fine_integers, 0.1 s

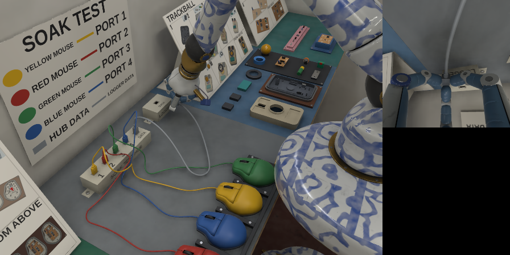R 597 -115 47, 41 -15 -90, 68 70 19, 13, tips 0 -17 132, 13 8 132, -10 6 131. Base. Camera 131 616 675, 37 -66 -65, -87 -49 0
59734,-11525,4673,10641,24758,338,1295,0,-1657,13198,1303,779,13189,-1026,557,13098,0,0,0

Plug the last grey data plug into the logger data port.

59759,-10259,5215,8641,25493,944,0,0,-1307,13000,1053,279,12940,-927,458,12999,5,-13,-1
